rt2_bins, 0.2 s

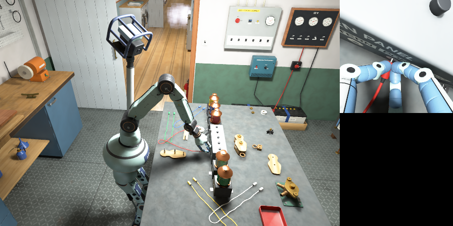R 534 9 51, 56 -7 -82, -4 -100 6, 3, tips 0 -18 143, 4 -3 146, -5 1 147. Base. Camera 352 -1206 1196, -7 82 -57, 100 9 1

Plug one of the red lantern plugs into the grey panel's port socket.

0 124 128 128 128 128 128 213 128 128 128 128 128 129 128 128 128 128 128 128
